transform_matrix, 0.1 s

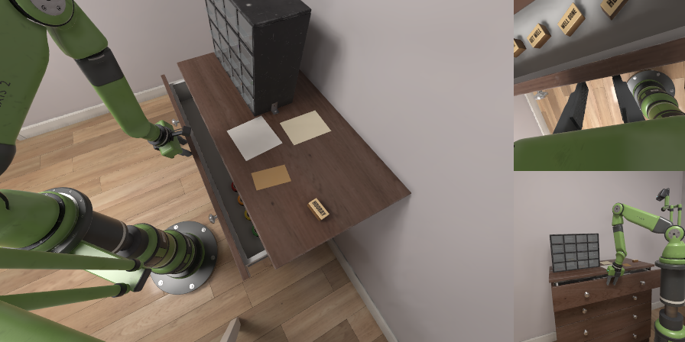R 363 -83 83, 37 -12 -92, -70 -69 -18, 41. Camera 60 -459 698, 43 15 -89, 32 -95 0
matrix: 0.617 -0.696 0.367 0.363 -0.709 -0.694 -0.123 -0.083 0.340 -0.185 -0.922 0.083; gripper: 0.041

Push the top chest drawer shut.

matrix: 0.574 -0.693 0.437 0.399 -0.691 -0.696 -0.196 -0.116 0.440 -0.189 -0.878 0.082; gripper: 0.042
